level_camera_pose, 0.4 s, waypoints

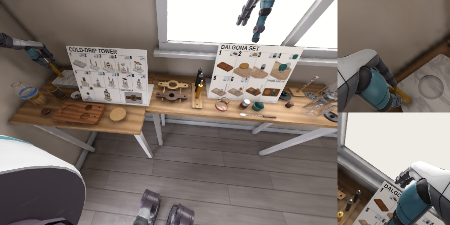R 294 174 489, -1 100 0, 1 0 100, 119, tips 21 -14 152, 30 130 154, 6 130 155. L -758 426 654, 0 100 0, -19 0 -98, 10, tips 21 -36 153, 24 -76 155, 9 -56 78. Base. Camera 556, 0 83 55, 100 0 0
R573543372499600500501500600119t500500500i500500500m500500500 L311606413500600500481500402010t500500500i500500500m500500500 B500500500

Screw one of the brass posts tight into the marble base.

L310606413500600500531500405015t500505500i499494500m500500502
